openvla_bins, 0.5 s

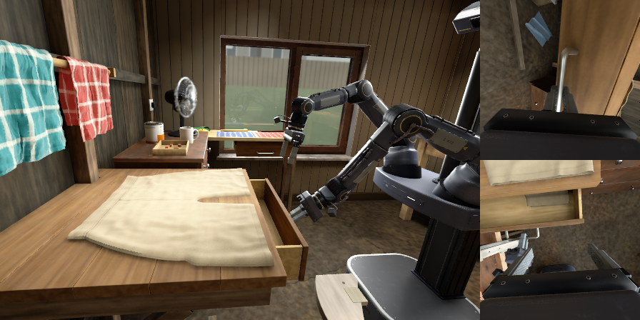R 203 -13 978, -24 94 26, -9 -28 95, 110. L 194 235 880, -82 56 9, -56 -78 -29, 12. Base. Camera 1156, 4 -96 -28

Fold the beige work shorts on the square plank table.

128 128 128 128 128 128 255 79 128 122 128 128 128 0 128 128 128
